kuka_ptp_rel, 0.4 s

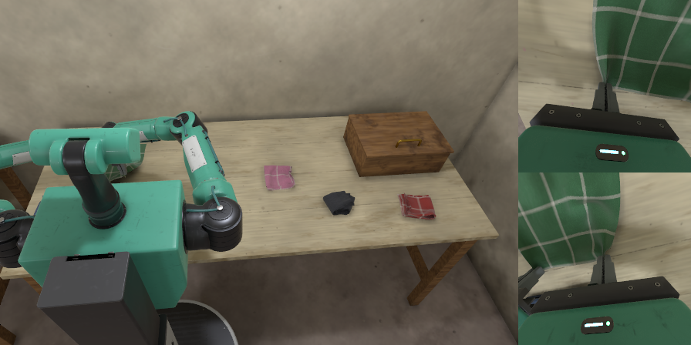R joints 90 -11 -114 59 -78 69 -109, 614 158 58, 0 -1 -100, -6 -100 1, 2. L joints 85 50 -108 92 -95 67 -139, 608 325 27, 0 -1 -100, -5 -100 1, 2. Torso joints 629. Base. Camera -442 -264 1169, 67 -10 -74, -11 -99 3

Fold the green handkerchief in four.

R: GRIP(0.0)
L: PTP_REL {A1 1.96, A2 -0.17, A3 1.24, A4 -0.45, A5 1.65, A6 2.65, A7 -0.89}
L: GRIP(5.0)
